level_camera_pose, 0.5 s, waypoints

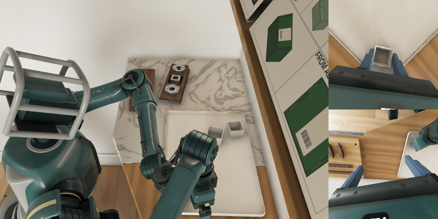R 75 739 501, 0 100 0, -27 0 96, 110. L 57 944 702, 41 87 27, 56 0 -83, 47. Base. Camera 986, 0 65 76, 100 0 0
R519685375500600500473500596110 L514736425541587527556500417047 B500500500

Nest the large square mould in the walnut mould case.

L514721428541587527556500417038
